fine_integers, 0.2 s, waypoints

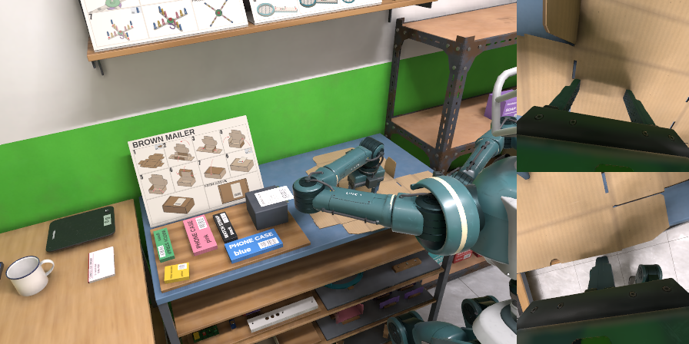R 288 58 777, 40 9 -91, 10 -99 -5, 0. L 445 211 796, 14 2 -99, 11 -99 0, 79. Base. Camera -559 712 1630, 83 -12 -54, -20 -98 -8
28756,5789,77688,-30048,-1401,-6274,0,44476,21080,79598,-31188,-1654,-2251,7900,0,0,0

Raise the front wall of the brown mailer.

29855,5918,78876,-29869,-1368,-6636,42,44554,21134,78602,-31066,-1639,-2183,7947,11,6,1
